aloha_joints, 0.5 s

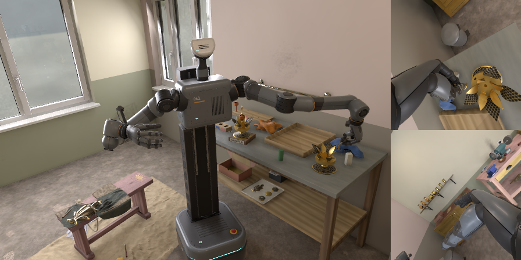R joints -22 51 36 111 -50 56 -154, 440 -344 456, 20 98 -6, 98 -20 -2, 96, tips 17 -10 123, 28 100 125, 6 105 125, -18 104 121. L joints 80 28 111 68 79 77 133, 430 645 181, -69 -18 -70, -52 -55 65, 0, tips 17 -40 123, 24 -54 124, 6 -52 125, -14 -43 56. Torso joints 661. Base. Camera 1520 -528 933, -87 28 -41, 33 94 -7
[1.393, 0.491, 1.946, 1.181, 1.383, 1.338, 2.329, 0.00, 0.017, -0.040, 0.123, 0.024, -0.054, 0.124, 0.006, -0.052, 0.125, -0.014, -0.043, 0.056, -0.378, 0.888, 0.632, 1.945, -0.877, 0.970, -2.680, 1.00, 0.017, -0.010, 0.123, 0.028, 0.100, 0.125, 0.006, 0.105, 0.125, -0.018, 0.104, 0.121, 0.661, 0.000, 0.000, 0.000]

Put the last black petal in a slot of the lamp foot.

[1.355, 0.448, 1.999, 1.221, 1.430, 1.277, 2.322, 0.00, 0.019, -0.063, 0.113, 0.023, -0.042, 0.119, 0.006, -0.040, 0.118, -0.013, -0.043, 0.056, -0.378, 0.888, 0.633, 1.944, -0.877, 0.970, -2.681, 1.00, 0.017, -0.011, 0.122, 0.029, 0.104, 0.124, 0.006, 0.105, 0.125, -0.018, 0.105, 0.121, 0.661, 0.000, 0.000, 0.000]
